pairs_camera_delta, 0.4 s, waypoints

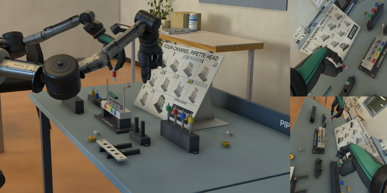R 1 -63 1594, 0 97 25, 8 -25 97, 33, tips 15 23 124, 24 71 125, 6 71 125, -10 40 66, -22 39 60. L -124 -118 1932, 0 97 25, -100 -1 6, 8, tips 15 -35 124, 24 -55 125, 6 -60 125, -10 -41 63, -21 -39 57. Base. Camera 548, 0 -97 -24

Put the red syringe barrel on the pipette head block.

R: position x=+0 y=+0 z=+0 rotation rx=+0.5 ry=+0.3 rz=-0.5 grip=+1 thumb thumb_x=-1 thumb_y=+0 thumb_z=+0 index index_x=+0 index_y=+0 index_z=+0 middle middle_x=+0 middle_y=+0 middle_z=+0 ring ring_x=+0 ring_y=+0 ring_z=+0 little little_x=+1 little_y=-1 little_z=-1 | L: position x=-5 y=+18 z=-92 rotation rx=-0.3 ry=+12.8 rz=+3.1 grip=-8 thumb thumb_x=+0 thumb_y=-2 thumb_z=-1 index index_x=-1 index_y=+1 index_z=+0 middle middle_x=+0 middle_y=+1 middle_z=-1 ring ring_x=+0 ring_y=+1 ring_z=+0 little little_x=+0 little_y=+0 little_z=+1 | base forward=+0 left=+0 turn_left=+0.0
